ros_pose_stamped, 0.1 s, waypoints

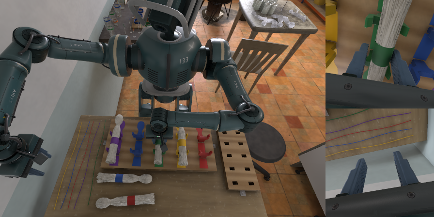R 515 -405 221, -1 0 -100, 100 1 -1, 46. L 356 -26 67, 1 1 -100, 1 -100 -1, 38. Base. Camera 650 -20 771, -56 0 -83, -3 100 2
right_pose: {position: {x: 0.5147, y: -0.4054, z: 0.2211}, orientation: {x: -0.705, y: -0.709, z: 0.003, w: 0.003}}
right_gripper: {position: 0.0459}
left_pose: {position: {x: 0.3559, y: -0.0264, z: 0.0670}, orientation: {x: -1.000, y: -0.003, z: -0.003, w: 0.003}}
left_gripper: {position: 0.0384}
base: {forward: 0.0000, left: 0.0000, turn_left: 0.000}

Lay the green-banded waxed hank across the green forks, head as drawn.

right_pose: {position: {x: 0.5144, y: -0.4050, z: 0.2211}, orientation: {x: -0.704, y: -0.710, z: 0.003, w: 0.002}}
left_pose: {position: {x: 0.3563, y: -0.0258, z: 0.0678}, orientation: {x: -1.000, y: -0.003, z: -0.002, w: 0.004}}
left_gripper: {position: 0.0410}
base: {forward: -0.0001, left: 0.0001, turn_left: 0.000}
